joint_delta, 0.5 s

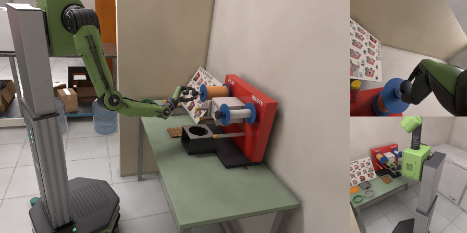R joints 4 21 70 41 -35, 596 -324 267, 92 -38 2, 28 72 64, 22, tips 15 21 124, 15 71 125, 7 45 63, -10 43 56. Torso joints 822. Base. Camera -342 -1272 775, 59 68 -44, 78 -62 8

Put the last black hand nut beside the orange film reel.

R537491442537521485t501520496i503481495m500500500r500500500
